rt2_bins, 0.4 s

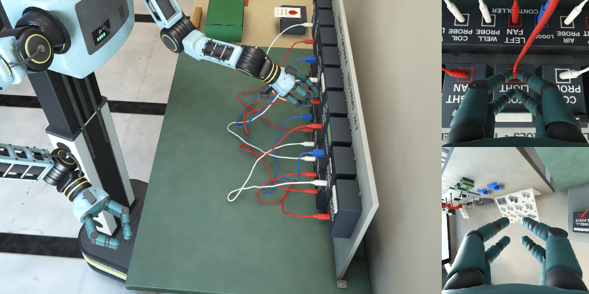R 349 -422 227, 87 -32 -37, 35 94 1, 18, tips 19 -17 131, 19 17 131, -19 17 131, -19 -17 131. L 624 204 222, 80 27 -54, -32 95 0, 2, tips 19 8 131, 19 -11 131, -19 -7 131, -19 6 131. Base. Camera 749 -775 1112, -25 59 -76, 92 39 0

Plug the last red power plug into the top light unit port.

0 130 128 127 128 128 128 213 128 128 128 128 128 128 128 128 128 128 128 128 123 125 127 128 128 128 255 128 128 128 128 129 128 128 129 128 128 127 128 128 128 128
